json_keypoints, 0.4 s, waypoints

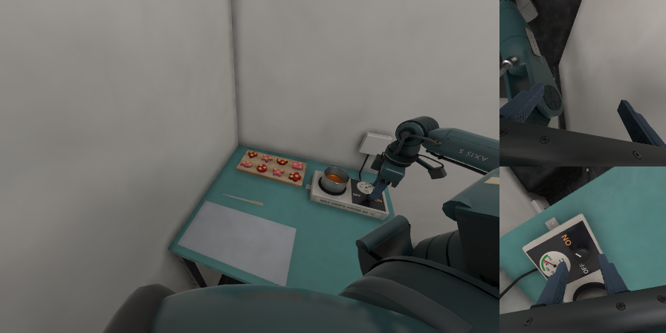R 262 -557 899, -1 0 -100, -48 88 1, 45. L 42 291 546, 58 -4 -81, 51 79 33, 110. Base. Head -27 43. Camera 104 -37 1340, 66 -33 -68, -45 -89 0
{"right": {"points": [263.2, -557.1, 1018.7, 277.7, -585.3, 898.5, 246.7, -528.0, 899.0]}, "left": {"points": [-27.8, 295.1, 643.9, 75.3, 342.3, 567.9, 8.7, 239.3, 524.8]}, "base": [0.0, 0.0, 0.000], "head": [-0.465, 0.743]}

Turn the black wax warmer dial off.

{"right": {"points": [262.9, -557.5, 1014.2, 277.4, -585.8, 894.0, 246.4, -528.4, 894.4]}, "left": {"points": [-27.9, 295.3, 643.8, 75.3, 342.4, 567.9, 8.7, 239.5, 524.7]}, "base": [-0.1, 0.1, 0.000], "head": [-0.463, 0.740]}
